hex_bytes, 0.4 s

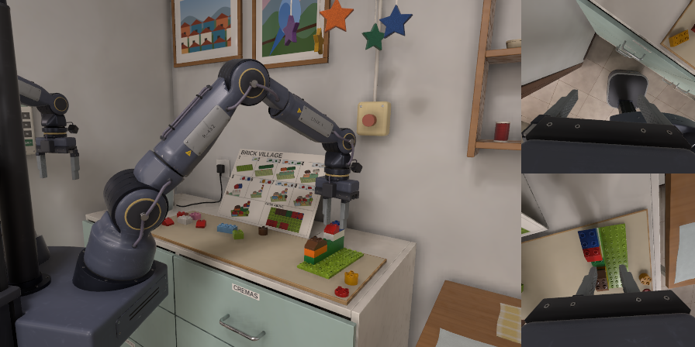R 205 285 884, 0 100 0, 70 0 -72, 40. L -647 188 1061, 0 100 0, 98 0 -21, 110. Base. Camera 400, 0 17 99, 100 0 0

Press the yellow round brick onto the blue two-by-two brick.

51ABD69DB7FB809A70A1C7FF8047FF800800800000800800800
